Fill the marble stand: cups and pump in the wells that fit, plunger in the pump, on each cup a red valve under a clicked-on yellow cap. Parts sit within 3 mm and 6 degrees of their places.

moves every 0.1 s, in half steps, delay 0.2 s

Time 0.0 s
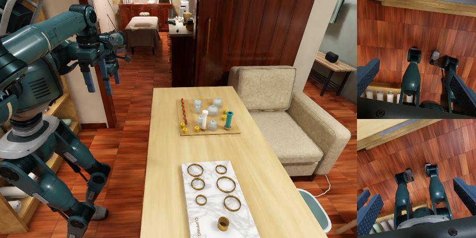C535 R429580421500600501494501400110e410537348 L424611475499600499494499400110e416573548

hold
B503498496
B511494487
B523487475
B534480463
B542475453
B547471445
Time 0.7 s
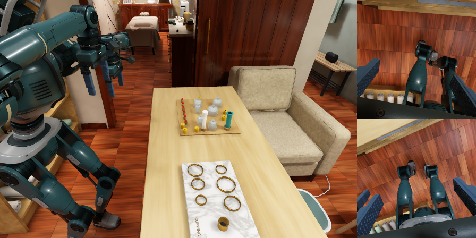C535 R433580412500600500488500401110e411537343 L431611467500600499489499401110e425573542

B551468440
B553467438
B553468439
B550470443
B544473450
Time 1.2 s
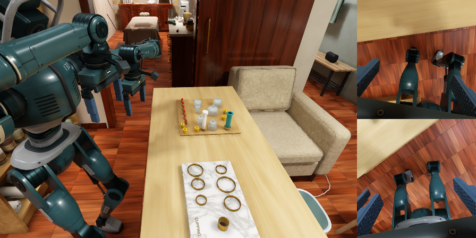C535 R451580373500600501467501406110e413537312 L461611426499600499467499406110e469573503

B536478458
B527484468
B516490480
B506496493
hold
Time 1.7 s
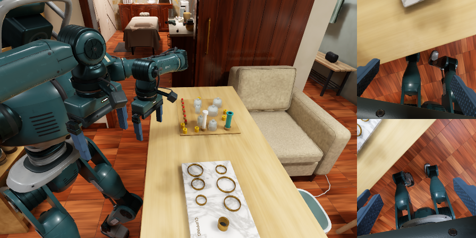C535 R458580340500600501452501412110e410537283 L477611392499600500452499412110e501573461

hold
hold
hold
hold
hold
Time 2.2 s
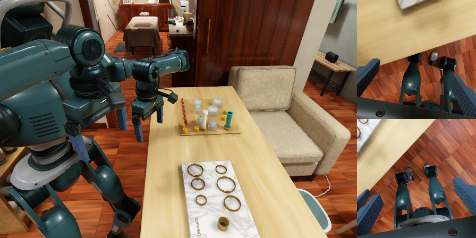C535 R458580341500600501452501412110e410537284 L476611392499600500452499412110e501573461

R489500485 L517500513500498500460
R477500465 L539500528500494500460
R467500447 L558502544499486497460
R460500438 L575506556500478496460
R460500442 L585508562500474496465
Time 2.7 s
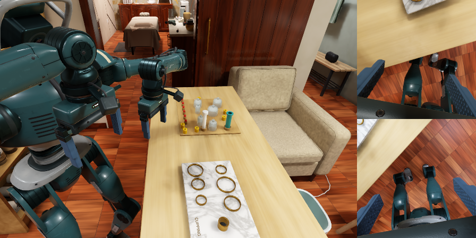C535 R454580336500600500452501412110e407538281 L482611396499600499455499411091e499574466

R467500453e452512473 L589510564500474496500
R479500466e463506484 L589512564500474496500
R487500478 L588516566502474494500
R494500489 L588516566502474494500
L589516564500474494500
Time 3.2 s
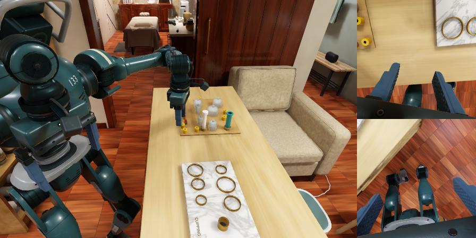C535 R446580322501600501452501412110e392542271 L508614416504600500480500402052e487577486

L589516564500472494500
L588516566500472496500
L587516565500474496500
L587516563500474494500e502496501
L589516564502474494500
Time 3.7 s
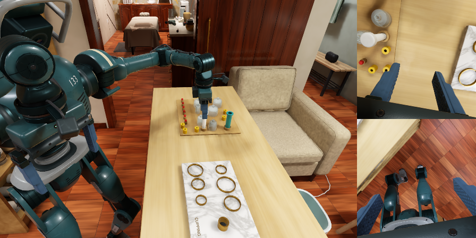C535 R445580322500600500452501412110e392543271 L529618432507600501504500400052e483578491

L589516564500474494500
L584518560500478494500
L578518553501482496500
L565520544
L550520532501498498500
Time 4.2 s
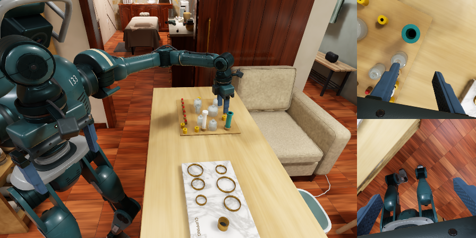C535 R445580322500600500452501412110e392542271 L553623450510599503526500404052e484578490

L532518518
L518514509
L507508503
L502504501
hold
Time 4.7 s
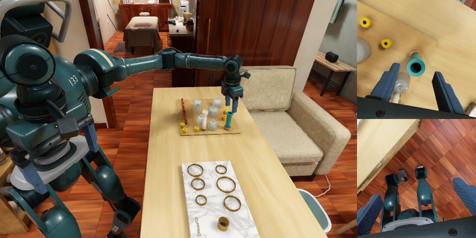C535 R445580322500600500452501412110e392542271 L562628457511599504529500404052e488580485

hold
hold
L500514500
L500528500
L500534500
L500532500
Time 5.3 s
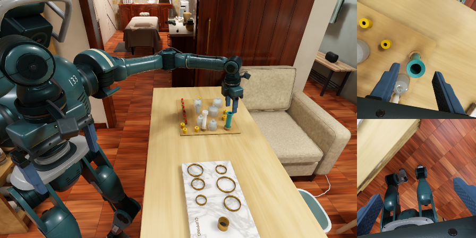C535 R445580322500600500452501412110e392542271 L563630457511599504529500404052e488581485

L500526500
L501518498
L500510500
L500504500
hold
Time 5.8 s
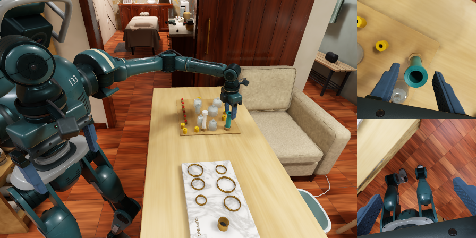C535 R445580322500600500452501412110e392542271 L563637457511599504529500404052e488582485

L500500500500500500475
hold
hold
hold
hold
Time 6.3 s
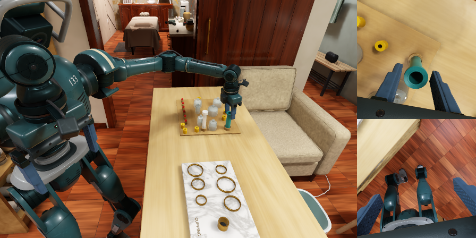C535 R445580322500600500452501412110e392542271 L563638457511599504529500404039e488582485

hold
L500494500500500500492
L500472500
L500450496e499480502
L495450474500502500500
L488460448500506500500
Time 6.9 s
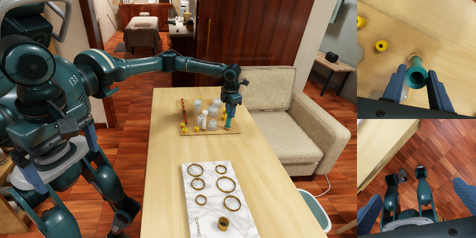C535 R446580322500600500452501412110e392542271 L563635457511599504529500404032e488582485

R500500500 L482472423500514500500
L478478406500520500500
L477484397500522500500
L478488395500524500500
L477492397500524500500
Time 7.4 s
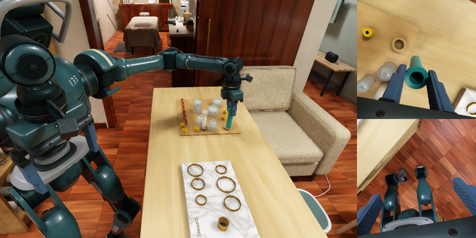C535 R445580322500600500452501412110e392542271 L559625441512599503520500402032e491579481

L475492396500524500500e524496454
L475492396499524502500e524494449
L477492397499524502500e524494443
L477494397500524500500
L478492395498522499500
